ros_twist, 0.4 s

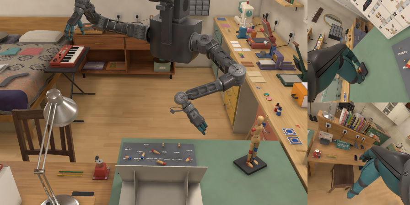R 478 -434 610, 0 0 -100, 100 0 0, 96, tips 15 -12 123, 21 106 124, 4 106 125, -13 107 122. L 468 438 206, -36 33 -87, -58 -81 -7, 18, tips 15 -24 124, 15 -70 126, 7 -43 74, -10 -40 66. Base. Camera 1711 886 1186, -73 -45 -52, -52 85 0

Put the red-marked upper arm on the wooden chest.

right_twist: {linear: {x: 0.000, y: 0.000, z: 0.000}, angular: {x: 0.00, y: 0.00, z: 0.00}}
right_gripper: {position: 0.096}
right_thumb: {thumb_x: 0.000, thumb_y: 0.000, thumb_z: 0.000}
right_index: {index_x: 0.000, index_y: 0.000, index_z: 0.000}
right_middle: {middle_x: 0.000, middle_y: 0.000, middle_z: 0.000}
right_ring: {ring_x: 0.000, ring_y: 0.000, ring_z: 0.000}
left_twist: {linear: {x: 0.110, y: -0.138, z: -0.106}, angular: {x: 0.21, y: 0.27, z: -0.63}}
left_gripper: {position: 0.018}
left_thumb: {thumb_x: 0.000, thumb_y: 0.000, thumb_z: 0.000}
left_index: {index_x: 0.000, index_y: 0.000, index_z: 0.000}
left_middle: {middle_x: 0.000, middle_y: 0.000, middle_z: 0.000}
left_ring: {ring_x: 0.000, ring_y: 0.000, ring_z: 0.000}
cmd_vel: {linear: {x: 0.000, y: 0.000}, angular: {z: 0.000}}
